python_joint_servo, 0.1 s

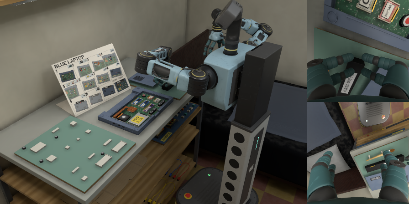R joints 111 85 -79 135 115 -110 -23, 300 -293 1042, 0 0 -100, 20 98 0, 112, tips 19 -66 131, 19 66 131, -19 66 131, -19 -66 131. L joints 97 14 -104 89 97 -78 -76, 454 -6 867, 0 0 -100, 87 50 0, 14, tips 19 15 109, 19 -15 109, -19 -15 109, -19 15 109. Torso joints 635. Base. Camera -548 1203 1740, 57 -63 -53, -74 -67 0
right.servo_j([1.943, 1.484, -1.386, 2.364, 2.007, -1.925, -0.409])
right.gripper.move(0.112)
right.move_thumb(0.019, -0.066, 0.131)
right.move_index(0.019, 0.066, 0.131)
right.move_middle(-0.019, 0.066, 0.131)
right.move_ring(-0.019, -0.066, 0.131)
left.servo_j([1.689, 0.239, -1.815, 1.553, 1.692, -1.357, -1.335])
left.gripper.move(0.014)
left.move_thumb(0.019, 0.015, 0.109)
left.move_index(0.019, -0.015, 0.109)
left.move_middle(-0.019, -0.015, 0.109)
left.move_ring(-0.019, 0.015, 0.109)
torso.move(0.635)
base.move(0.000, 0.000, 0.000)

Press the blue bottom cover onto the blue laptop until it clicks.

right.servo_j([1.945, 1.481, -1.385, 2.367, 2.009, -1.925, -0.403])
left.servo_j([1.690, 0.243, -1.815, 1.558, 1.692, -1.356, -1.334])
left.move_thumb(0.019, 0.015, 0.108)
left.move_middle(-0.019, -0.014, 0.109)
base.move(0.019, -0.045, 0.059)
